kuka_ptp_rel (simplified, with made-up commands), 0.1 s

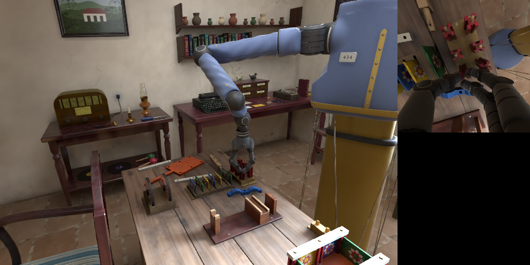R joints 81 65 -115 128 -65 -21 14, 467 -367 90, -3 1 -100, -70 71 3, 4, tips 0 -16 176, 15 18 178, -15 3 175. Torso joints 915. Base. Camera 1353 223 676, -66 -67 -34, -70 71 -4

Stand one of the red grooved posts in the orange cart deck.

PTP_REL {A1 0.17, A2 0.09, A3 0.09, A4 0.18, A5 -0.22, A6 0.13, A7 0.14}
GRIP(0.0)
SET_thumb({thumb_x 0.0, thumb_y 4.2, thumb_z -2.0})
SET_index({index_x 0.0, index_y -3.0, index_z -1.4})
SET_middle({middle_x 0.0, middle_y -2.4, middle_z -1.0})
